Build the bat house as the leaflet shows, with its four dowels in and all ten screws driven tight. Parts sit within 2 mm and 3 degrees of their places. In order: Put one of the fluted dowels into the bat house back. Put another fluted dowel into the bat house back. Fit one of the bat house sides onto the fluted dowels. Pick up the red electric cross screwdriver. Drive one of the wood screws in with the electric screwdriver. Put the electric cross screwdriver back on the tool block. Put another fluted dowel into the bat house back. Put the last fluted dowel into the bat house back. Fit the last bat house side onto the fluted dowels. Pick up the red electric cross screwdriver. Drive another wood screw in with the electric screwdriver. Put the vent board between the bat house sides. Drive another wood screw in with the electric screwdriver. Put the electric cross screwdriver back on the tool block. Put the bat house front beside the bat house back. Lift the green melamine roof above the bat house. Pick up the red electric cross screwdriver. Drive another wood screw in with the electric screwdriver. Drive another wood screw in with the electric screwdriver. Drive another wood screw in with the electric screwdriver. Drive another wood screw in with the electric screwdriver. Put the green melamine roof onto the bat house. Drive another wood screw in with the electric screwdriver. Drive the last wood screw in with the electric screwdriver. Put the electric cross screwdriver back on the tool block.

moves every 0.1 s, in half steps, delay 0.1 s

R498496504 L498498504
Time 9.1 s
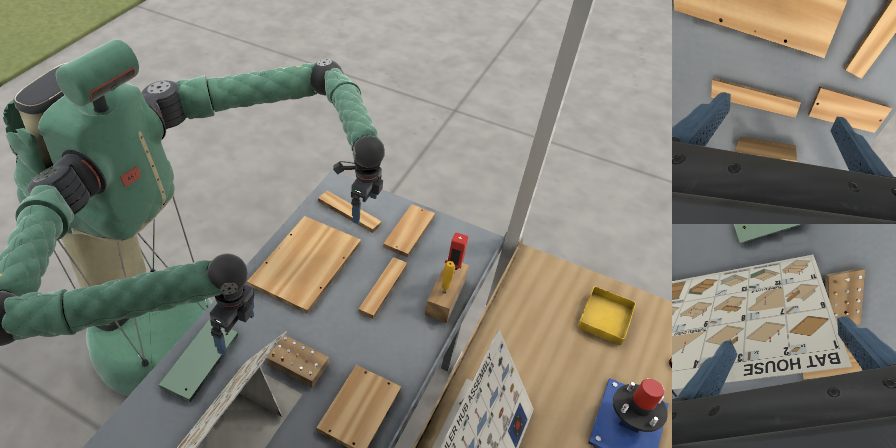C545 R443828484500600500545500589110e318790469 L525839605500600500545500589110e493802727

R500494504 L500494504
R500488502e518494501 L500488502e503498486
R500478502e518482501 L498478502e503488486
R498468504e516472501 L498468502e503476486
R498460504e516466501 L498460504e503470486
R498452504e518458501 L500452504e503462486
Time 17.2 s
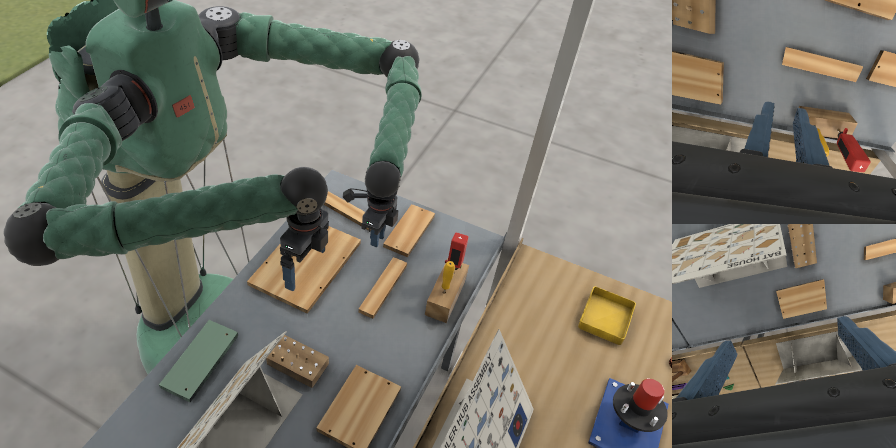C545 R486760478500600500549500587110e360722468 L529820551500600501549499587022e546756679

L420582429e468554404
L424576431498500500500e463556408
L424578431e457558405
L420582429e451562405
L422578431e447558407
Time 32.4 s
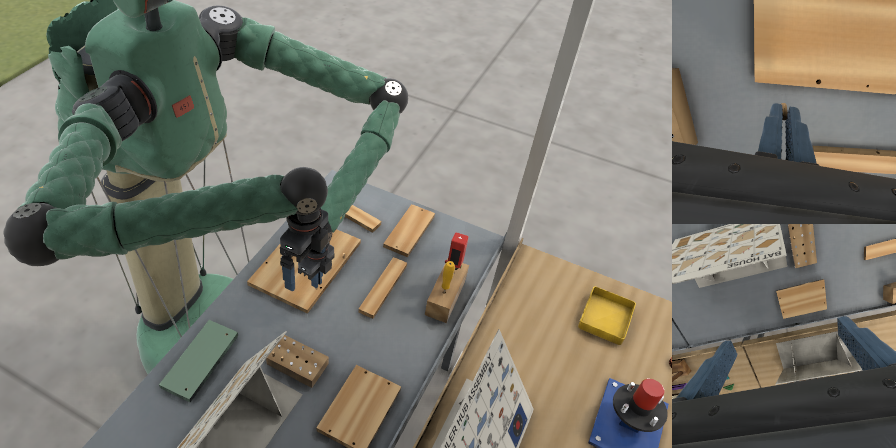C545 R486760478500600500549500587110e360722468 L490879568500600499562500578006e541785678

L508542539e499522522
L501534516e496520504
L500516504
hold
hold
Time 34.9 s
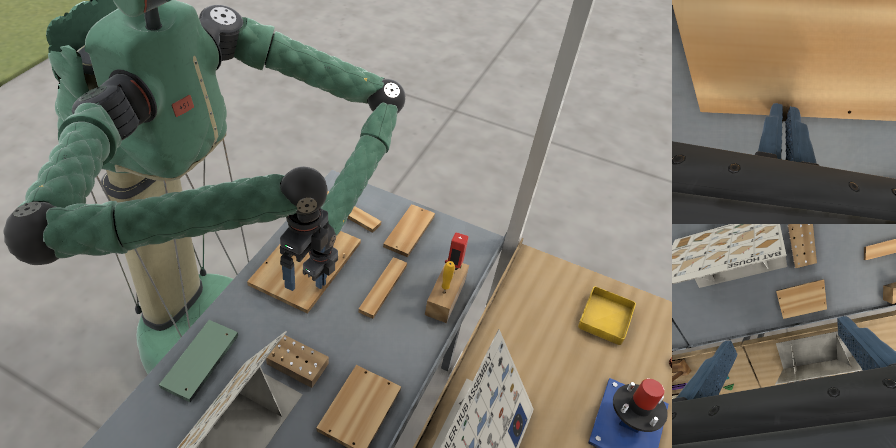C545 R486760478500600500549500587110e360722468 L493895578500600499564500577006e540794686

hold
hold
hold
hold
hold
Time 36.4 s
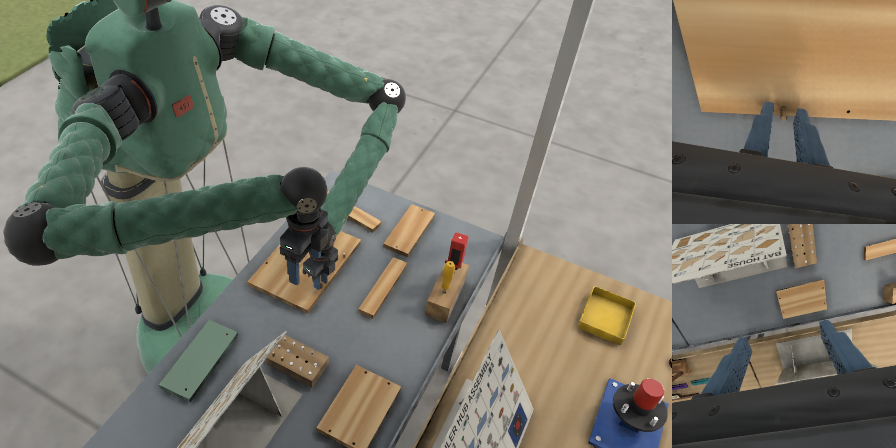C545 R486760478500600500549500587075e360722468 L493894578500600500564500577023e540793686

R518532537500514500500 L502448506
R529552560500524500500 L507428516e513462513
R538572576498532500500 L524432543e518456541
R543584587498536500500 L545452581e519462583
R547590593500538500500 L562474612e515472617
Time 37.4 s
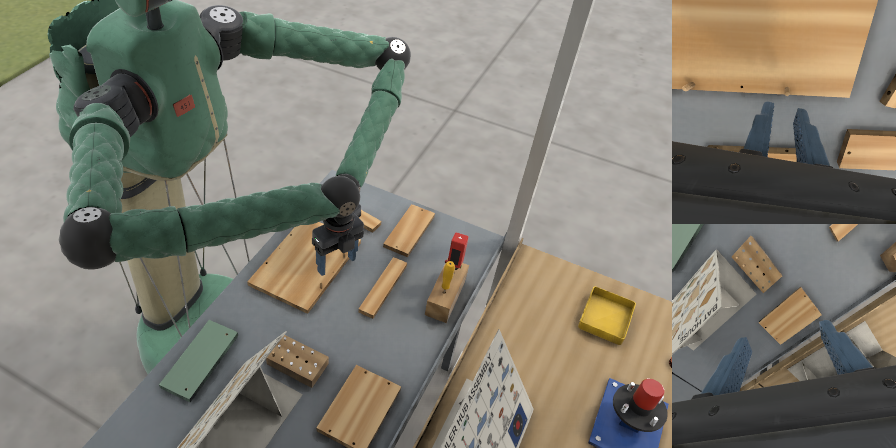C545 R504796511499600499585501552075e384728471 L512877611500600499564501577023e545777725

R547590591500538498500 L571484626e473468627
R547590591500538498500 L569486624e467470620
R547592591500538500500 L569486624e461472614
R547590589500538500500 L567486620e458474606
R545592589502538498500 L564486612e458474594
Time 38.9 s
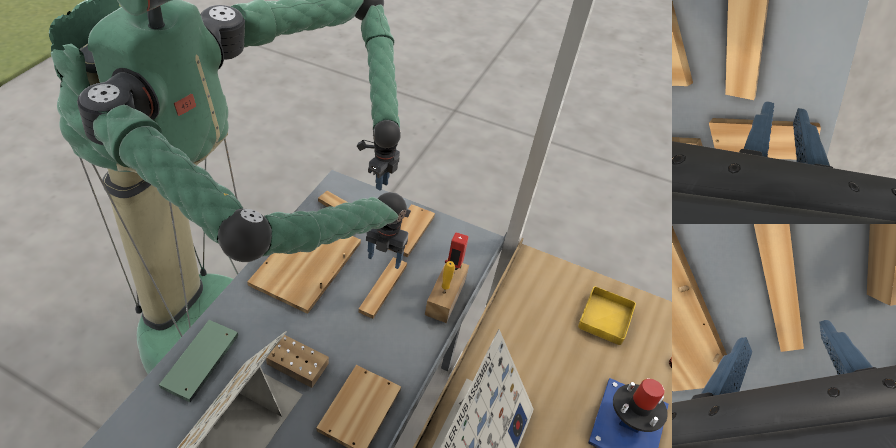C545 R540869579499600500589501455075e450763506 L543872667500600500564500577023e525763781

R502542506
R498524498
hold
R498498500
hold
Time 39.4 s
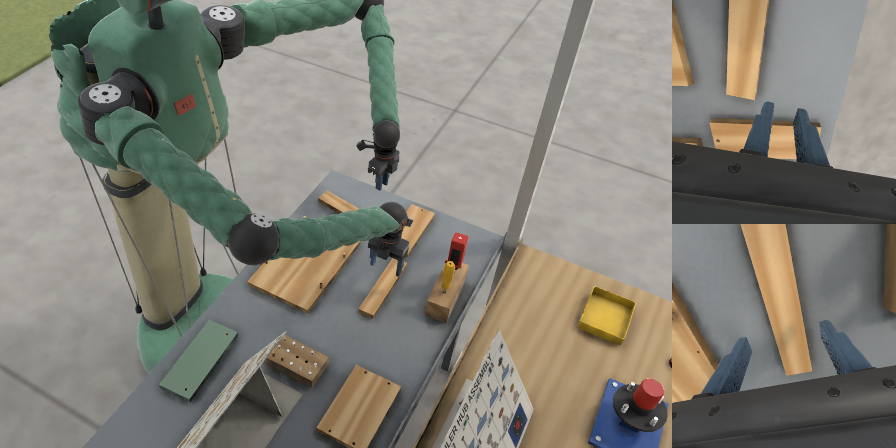C545 R542879582499600500587500451075e452770510 L543872667500600500564500577023e525763781

hold
hold
hold
R494494498 L494496496
hold
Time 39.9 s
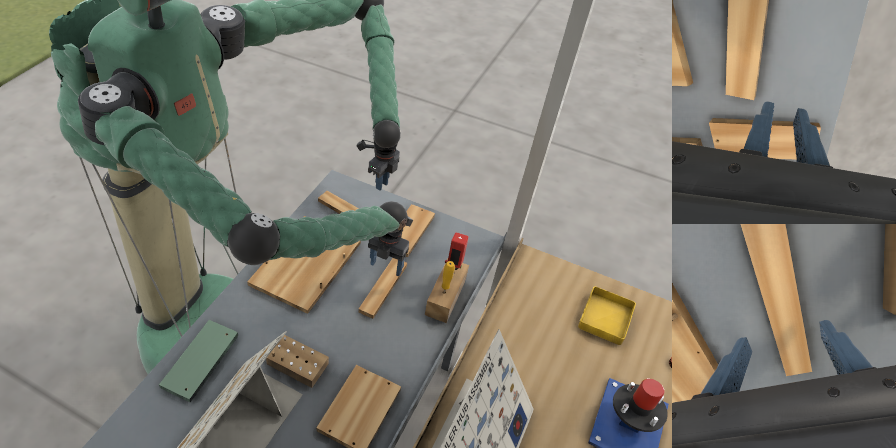C545 R542879582500600500587500451075e452770510 L543872667500600500564500577023e525763781

L494498496
hold
hold
hold
R496508500 L498496500
R498522498
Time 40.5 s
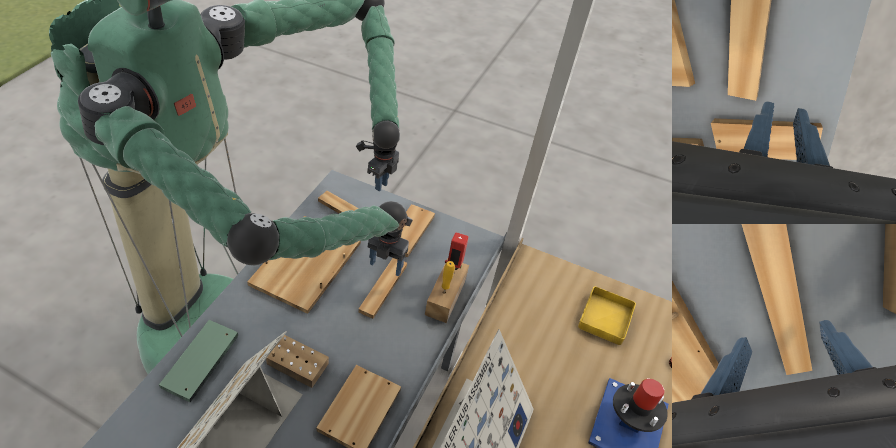C545 R542879582500600500587500451075e452770509 L542872666500600500564500577023e526763780

R498538498
R498548498
R496552498
R498550498
R498552500
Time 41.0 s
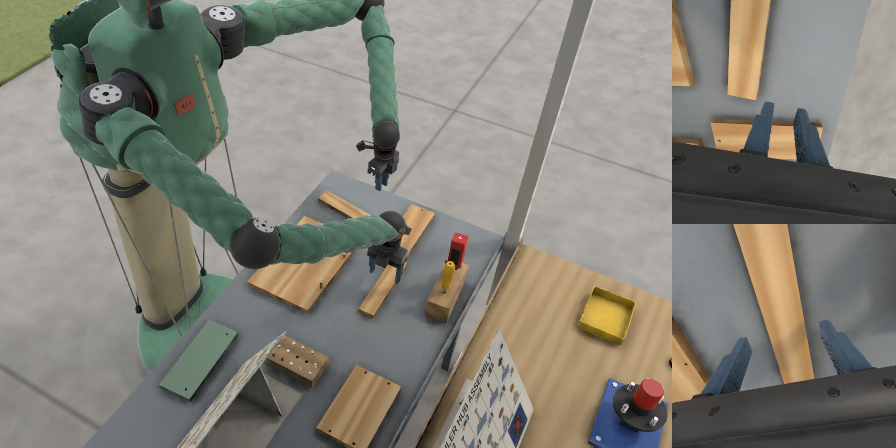C545 R542891581499600500587500451075e453778512 L542872666500600500564500577023e526763780

R496548500
R496538498
R496524500500500498500
R498508500
hold
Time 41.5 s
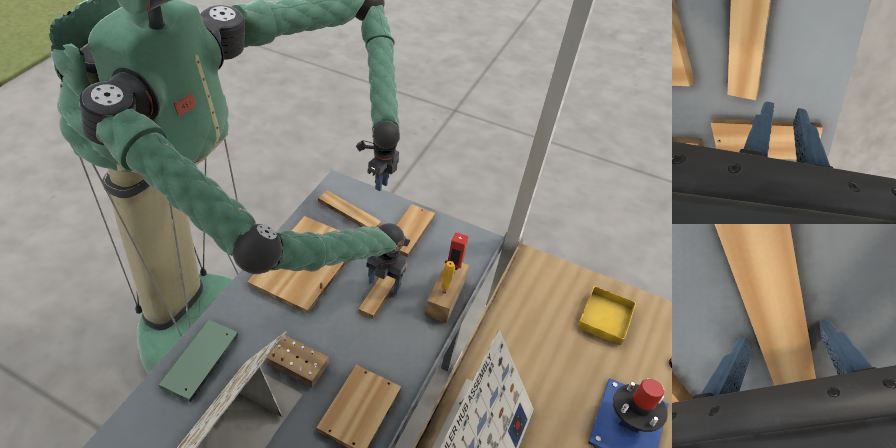C545 R542901581500600500587500451075e453783514 L542872666500600500564500577023e526763780

hold
hold
R498498500500500500460 L498496500500500500522
R498498500500500500460
R498496500500500500460
R498496500500500500460
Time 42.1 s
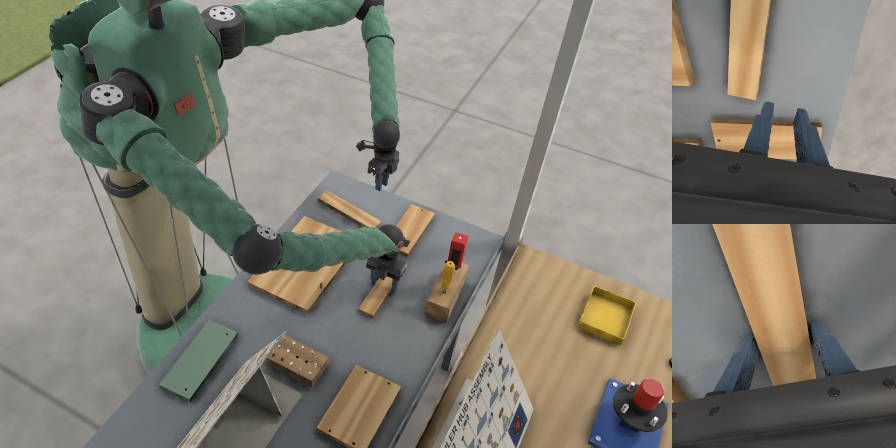C545 R542901581500600500587500451050e453784514 L542872666500600500564500577027e526763780

R498496500500500500490
R496496500500500500490
R496488500500500500490 L494496496500506502500
R496476500 L491494489500516506500
R496454500500500498500e504480498 L483490477499532510500
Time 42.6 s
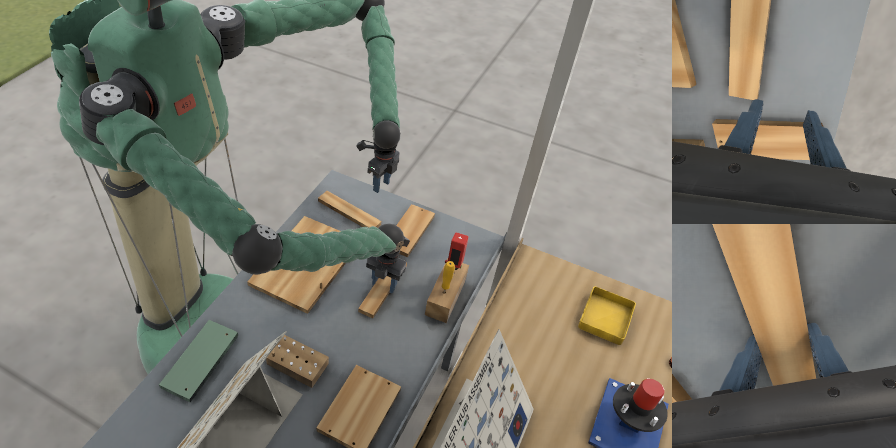C545 R542899581500600500587500451050e453783514 L542872665498600500568502573045e526763779

R492432500500496496500e503462490 L476486465501550516500
R476424503501484488500 L473482456501562520500
R451438507503466476500 L471482454501568522500
R433450510504454468500 L471482454499568522500e536498432
R427454512504448462500 L471480452495568524500
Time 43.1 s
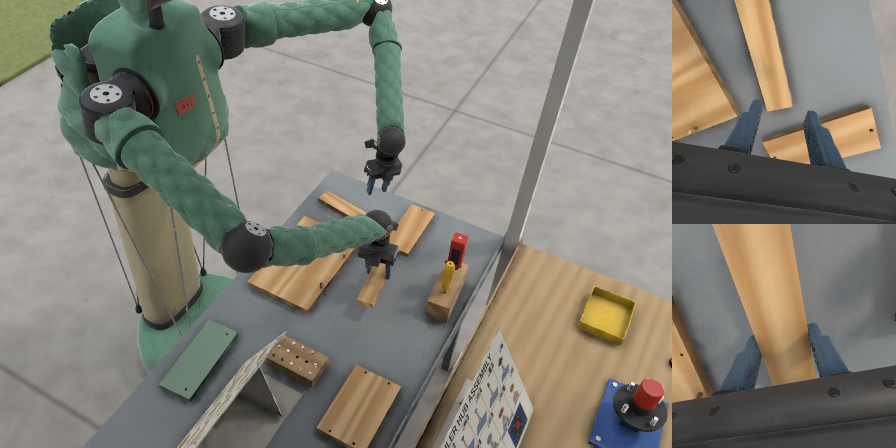C545 R536886582512599502593490466050e448773506 L537869656483598504593514535045e532763771

R425456514504448462500 L473480452491566523500
R425458516504450464500 L471482454485564523500
R425458518504448464500e427490448 L473482454479564523500
R425460520504448462500e423494449 L475482454475562523500
R423458518504448462500 L473482450471562524500
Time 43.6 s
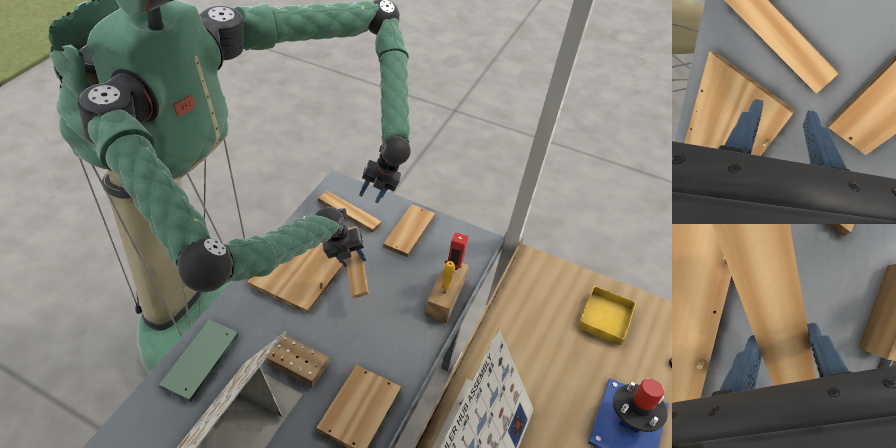C545 R517875586540590518590458509050e428768489 L530864644467594506591534475045e537764758

R419460517504448462500 L471482450469560524500
R425458516504450464500 L471480450465558522500e510526459
R431462516504456468500e424508467 L473480448461556518500e510520459
R445470513503464476500e433518476 L473482448457556516500
R461482508503476484500e451518483 L473482448453554511500
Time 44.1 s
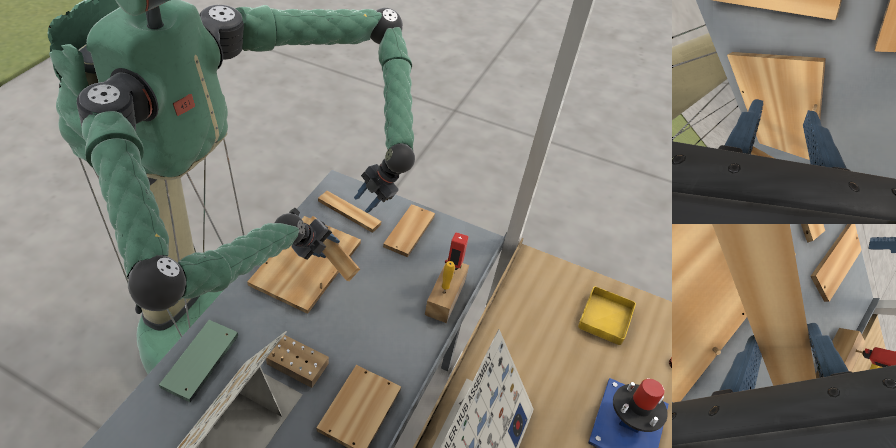C545 R498865590553574541562433541050e405768476 L524860631451587500556532424045e540768750

R480486505503488490500e478504493 L475480450451550509500
Re498500500 L477482451448548507500
L477482449446548505500
L475482448446546501500
L473480446444546497500
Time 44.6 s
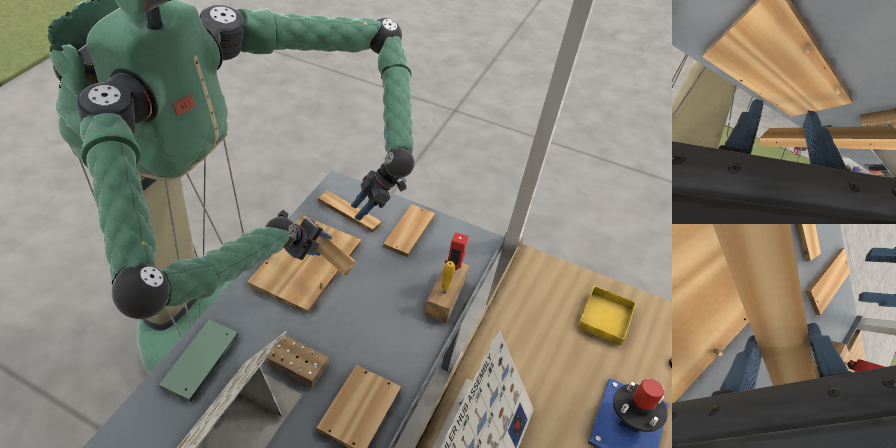C545 R495863591554570546554429545050e397772474 L518856617443581486514493401045e540775747

L475482448444544491500
L477482449445542485500
L477482449445540481500e499526482
L477482449443538477500
L479482449443538477500
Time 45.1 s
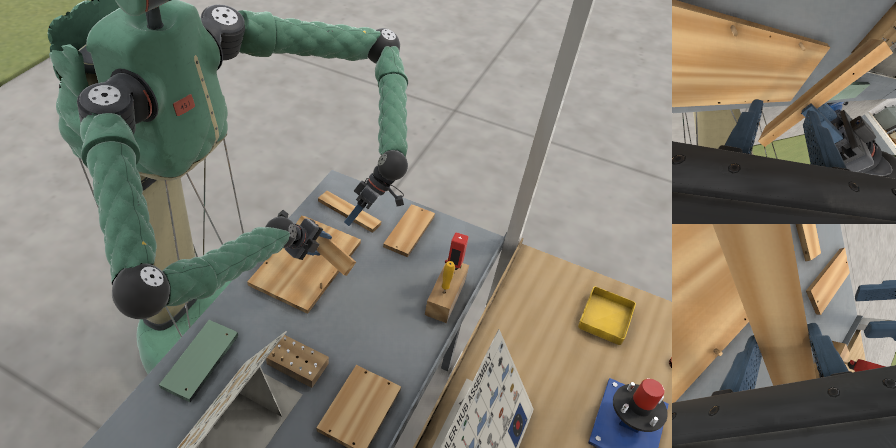C545 R495863591554571546554429545050e397772474 L513852604444577469474448418045e539783745

L475490446447536477500
L469502446455528481500
L465514454467520486500e496540470
L472518470e500526472
L483512485494502498500e501514478
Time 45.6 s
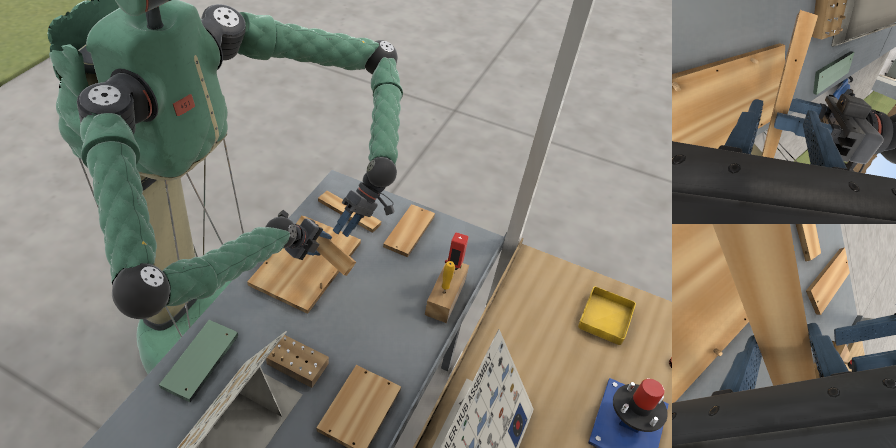C545 R495863591554571546554429545050e397772474 L506852591447571455446430453045e537792741

hold
L496498502500500500500
hold
hold
hold
hold
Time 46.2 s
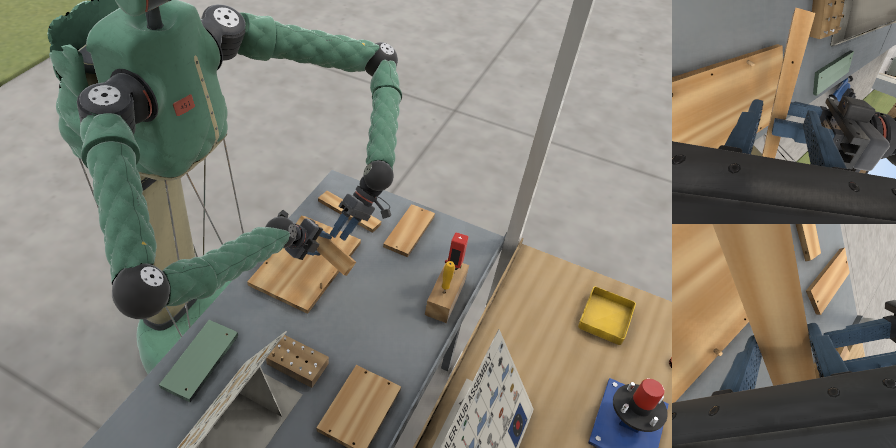C545 R495863591554571546554429545050e397772474 L505854590447571454446430454045e538793739

R498498502 L500498502
R498498504
hold
R498498502
hold
L498500500
L490510493
L483522487
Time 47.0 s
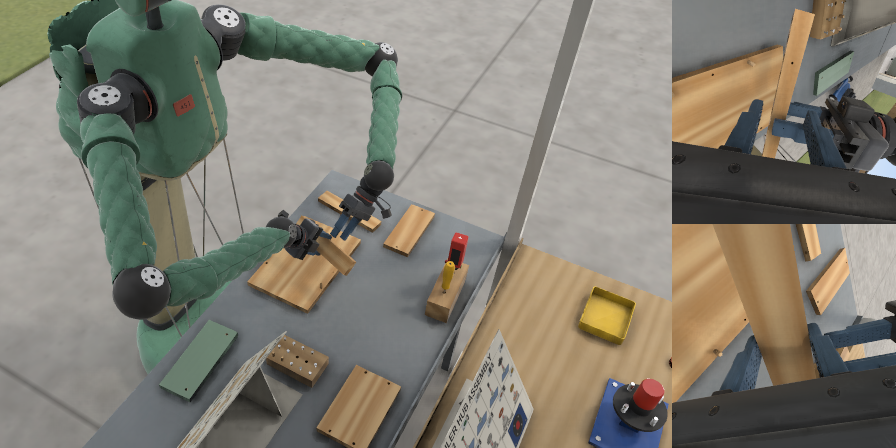C545 R495863591554571546554429545050e397772474 L505854590447571454446430454045e538794739

L473534478500502502500
L469538474
L473534478
L479524487
L488510495
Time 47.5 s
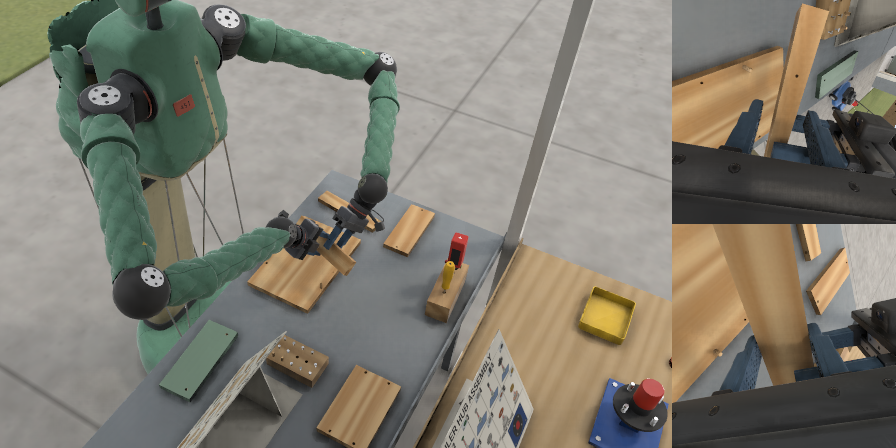C545 R495863591554571546554429545050e397772474 L499863584445571455446429454045e537799733

hold
hold
L498496502500500500460
L498496500500500500460
L498498500500500500460
L498498500500500500461
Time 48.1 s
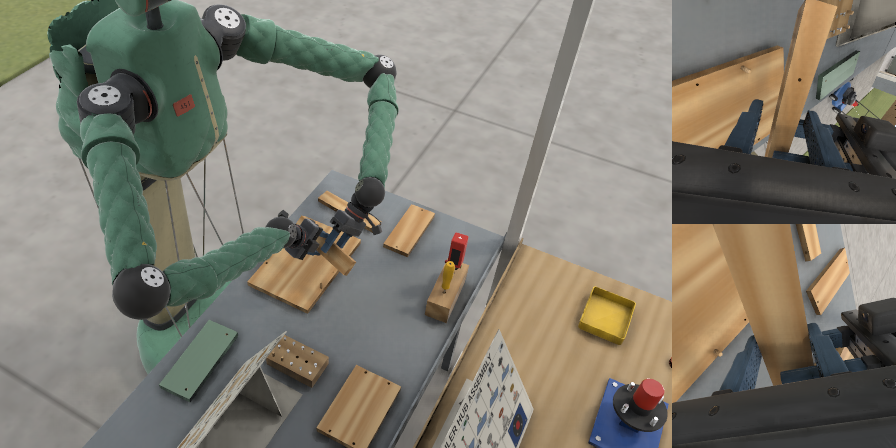C545 R495863591554571546554429545050e397772474 L498864584445571455446429454039e537801732

L498498502
hold
hold
hold
R498498502500498500526
hold
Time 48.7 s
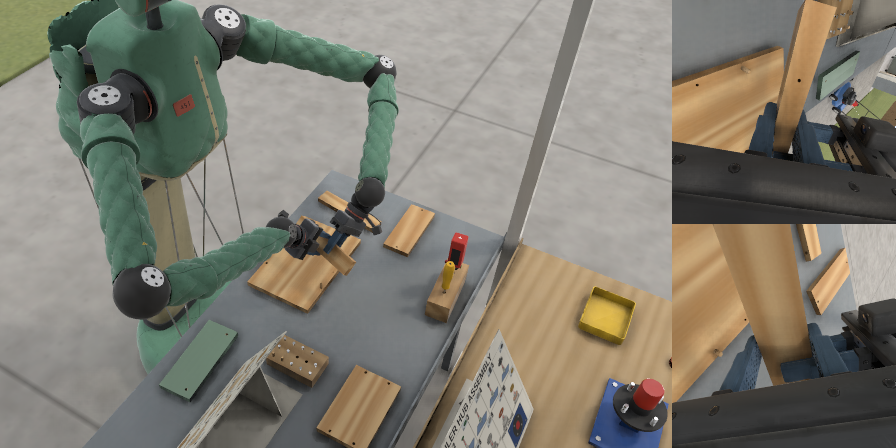C545 R495863591554571546554429545050e397772474 L498864584445571455446429454018e537801732

hold
hold
hold
hold
R494492498
R484480491
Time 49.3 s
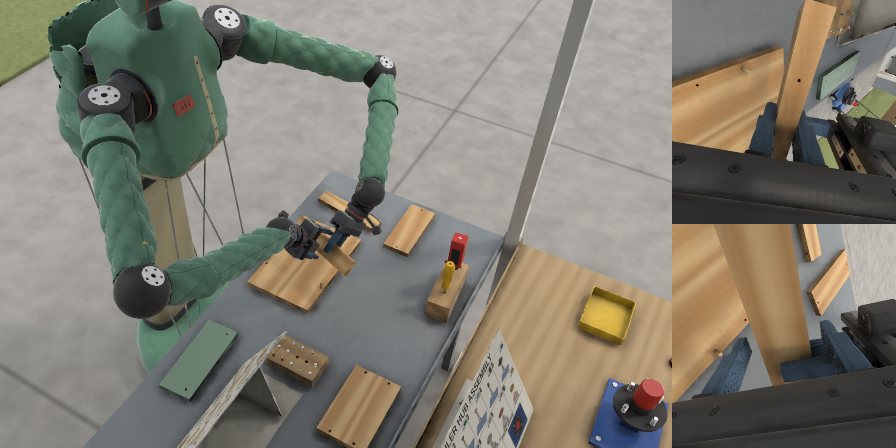C545 R495863591553571547554429546076e397771474 L498864584445571455446429454017e537801732

R473462478
R462446466498500500500e453454481
R469436444492502506500e445444479 L498498502502496498500
R492436423485500517500e465434486 L500500502506488498500e504492492
R517440407478500527500e488434493 L506506502512474501500
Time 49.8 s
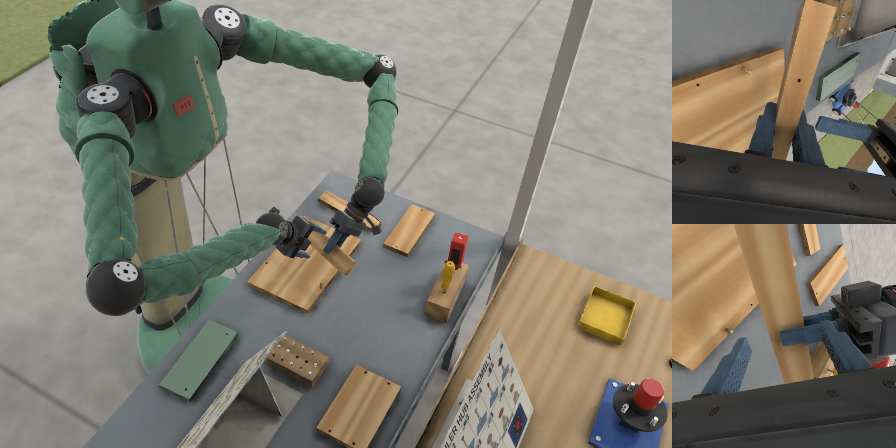C545 R489851579550575542557434549076e385760469 L498865584447572454448430451017e537800733

R534438392474500535500e514416501 L512512503520458503500e502496496
R541438384470500536500 L514520505528446504500e508482492
R543432384470500536500 L514518507530442502500
R541430380468500538500 L512516509530440500500
R537432382468500538500 L510518509530440502500
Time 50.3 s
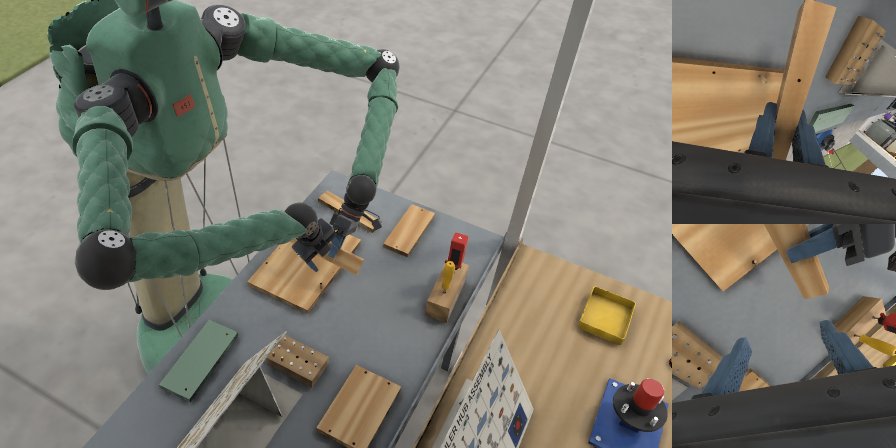C545 R498837552527593523572464560076e387742469 L501869584465580452475443422017e539795732

R532436394472500534500 L512516509530440502500
R529444408476500529500e557450525 L512520509532440502500
R522458429481500523500 L509520511530440502500
R515470453485500515500 L509518511530440502500
R508482474491500510500 L509518513530438502500
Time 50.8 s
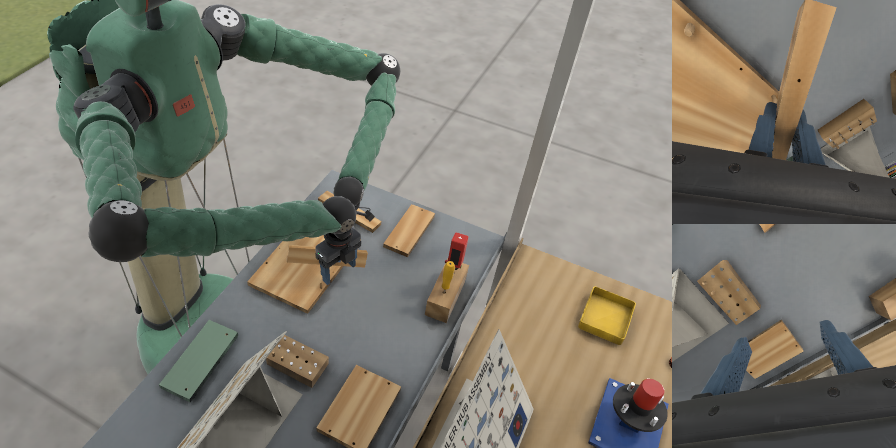C545 R506824528503600503576496564076e395727474 L505875586487592462523466409017e539796728

R503490490 L509516511530440502500
L507516512530440502500e501512448
L507516512532440502500e501512446
L507516512530442504500e499514448
L505514512528448504500
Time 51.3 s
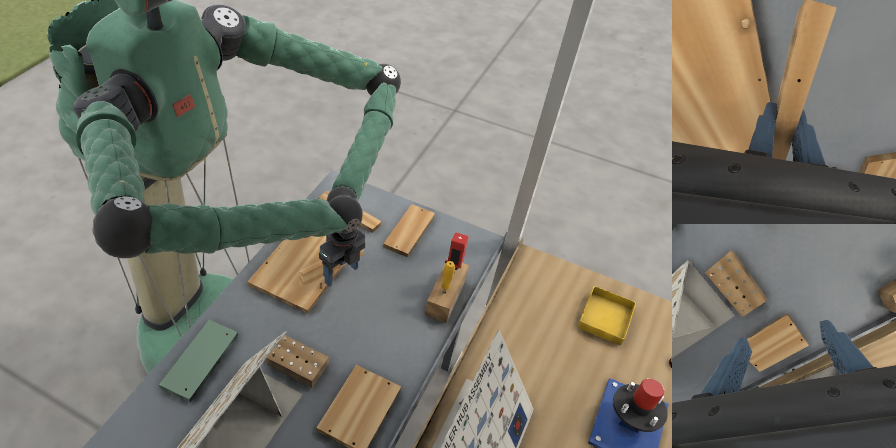C545 R506822526500600501576500565076e397725475 L507880589500599486569490428017e539800718

L505510510522458501500
L502506508514470501500
L500502506508484500500
hold
hold
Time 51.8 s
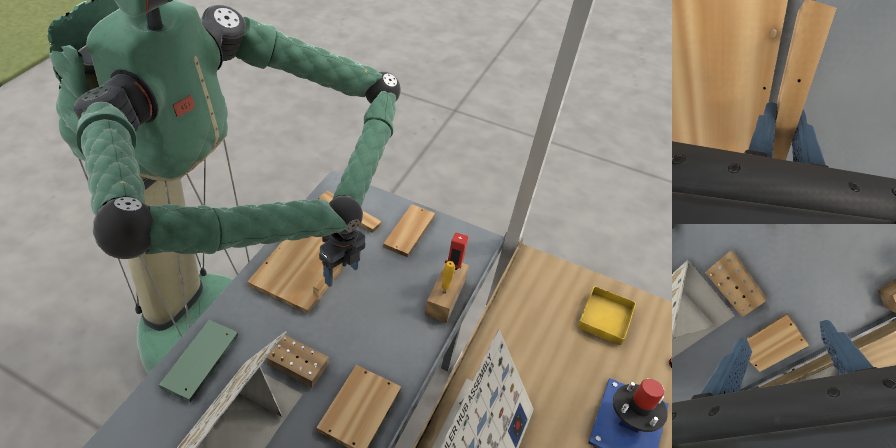C545 R507822526500600501576500564076e398725475 L508882590500600500587500450017e539803711

hold
hold
hold
R500496504 L500498504
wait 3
L485502509
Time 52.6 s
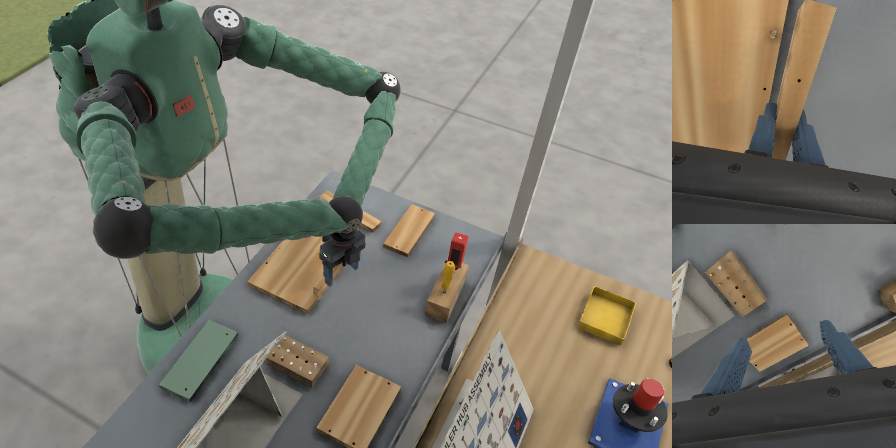C545 R507822526500600501576500564076e398725475 L508883591500600500586500450017e539803711

L473508514498500500500
L469514518
L475516517
L481520511
L492520506
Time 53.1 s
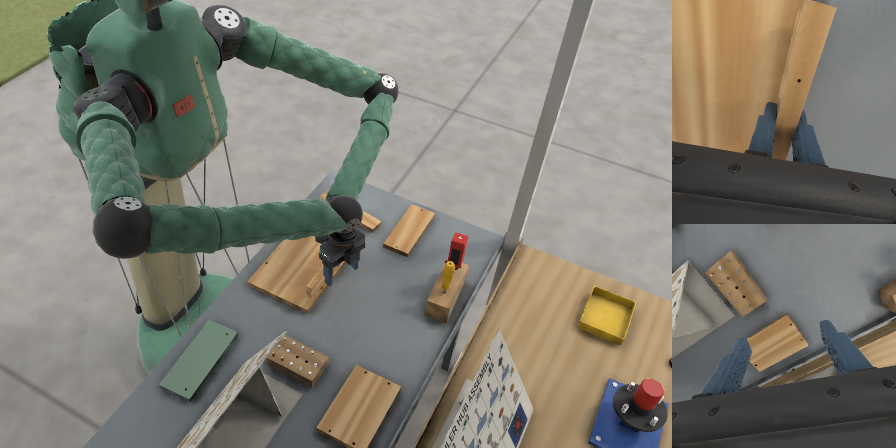C545 R507822526500600501576500564076e398725475 L502886594500600500586500450017e537805712

R500498504 L498520502
L500520502
L500518502
L500520504498500500500
hold
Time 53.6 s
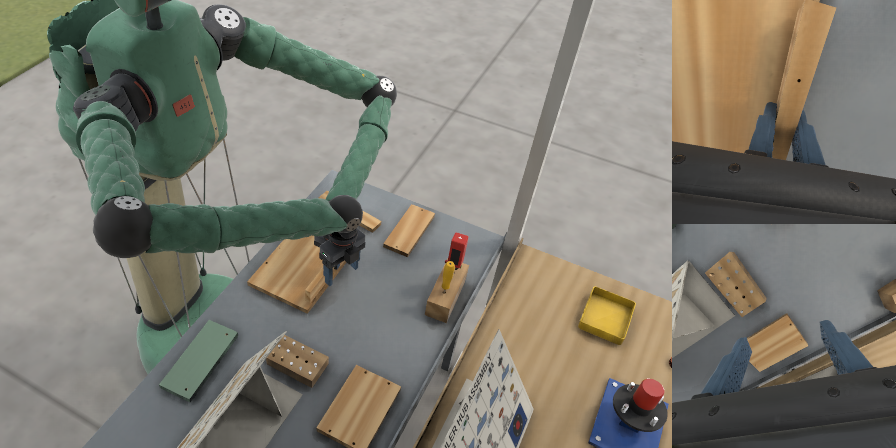C545 R507822526500600501576500564076e398725475 L502890594500600500587500450017e536808712

hold
hold
hold
L500498502500500500500
hold
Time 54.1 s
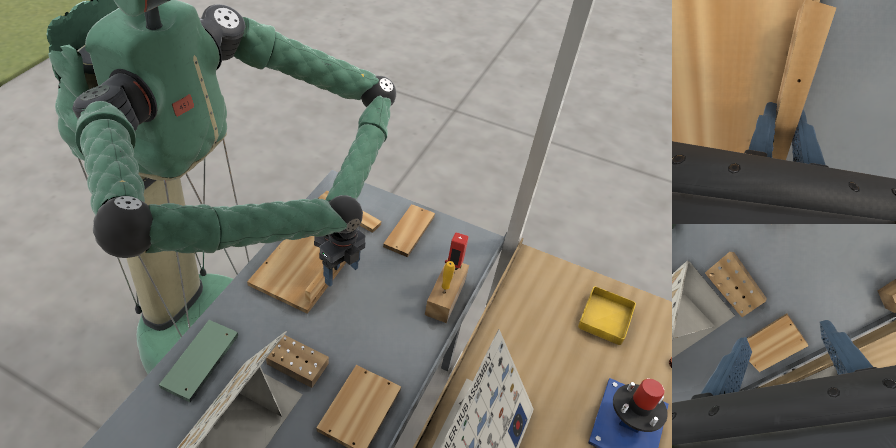C545 R507822526500600501576500565076e398725475 L502890594500600499587500450017e536808712

hold
hold
L498496504
hold
hold
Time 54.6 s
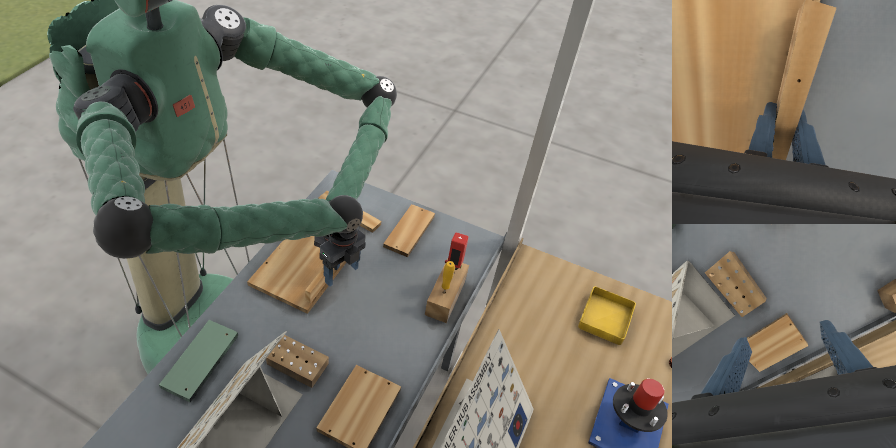C545 R507822526500600501576500564076e398725475 L502890594500600499587500450018e536808712

hold
R498496504498500500460 L498496502500500500514
R498496504498500500460
R498496504500500500460
R500498502500500500460
R500498502500500500463
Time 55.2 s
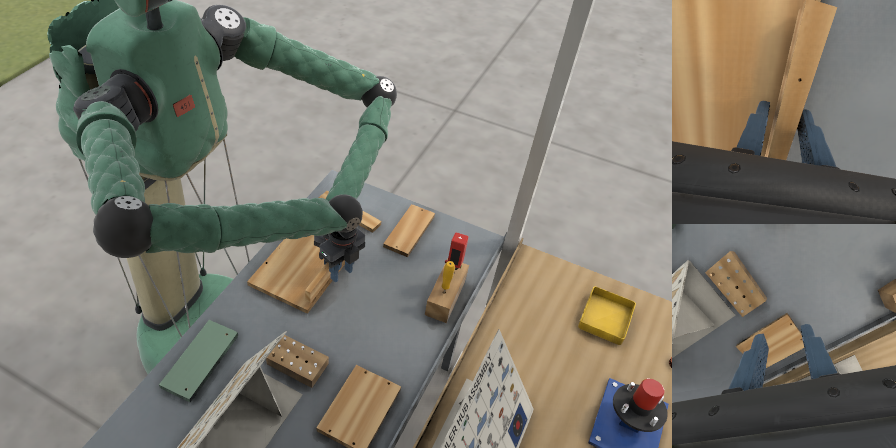C545 R507822526500600500576500564036e398725475 L502890594500600499587500450031e536808712

hold
hold
hold
hold
R497504510500498500500 L500492504
R495514520500494500500 L500486504
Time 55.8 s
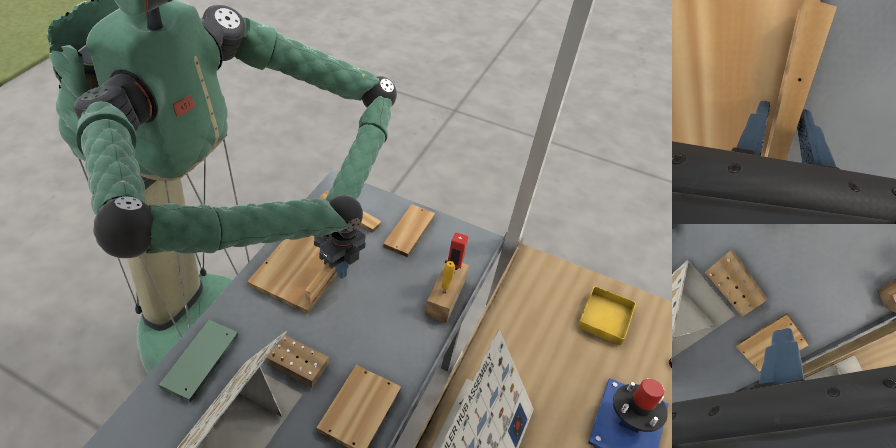C545 R507822526500600500576500565000e398725475 L502890594500600500587500450031e536808712

R488536539500486500500 L502462504498500500500
R482558561500476500500 L502430506
R477578579500470500500e553542513 L516424529
R475588589500466500500e561542518 L534446564
R472594595500464500500e567548522 L547476583502500500500
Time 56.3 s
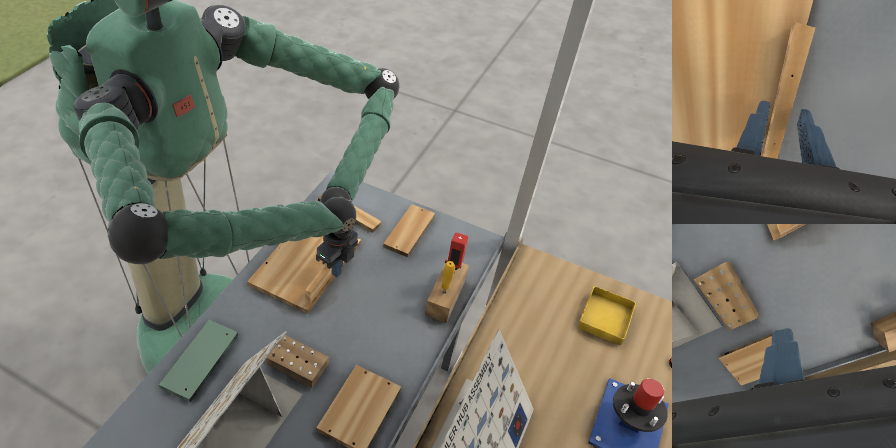C545 R503836539500600501563500577000e403730476 L504878597500600499587499450031e538803716

R474592597500462498500 L544496577
R473592593500464498500 L529512552
R473592591500464500500 L513520525
R471592588500464500500e574560536 L502520508
R473584581500466500500e570554538
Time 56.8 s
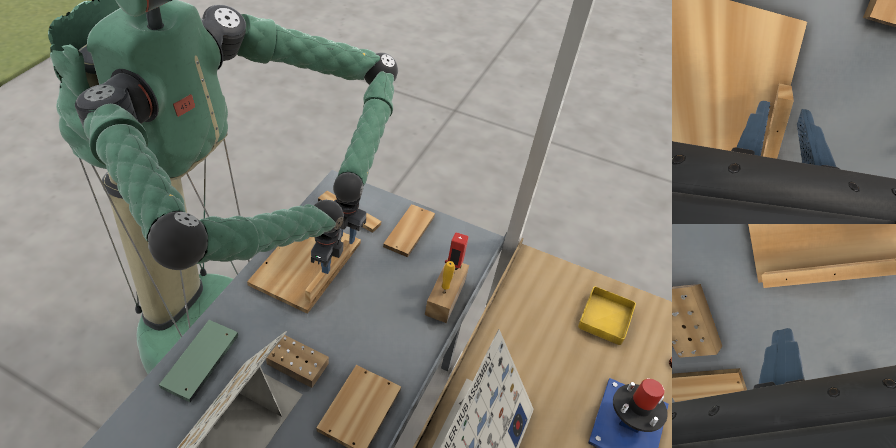C545 R496861564500600500535500594000e419742482 L512879611500600499587500450031e538799732

R478572565500474500500e556550533 Le503496490
R483562549500482500500e543550527 Le503494488
R490548527500490498500e527538518
R493534512
R496518504
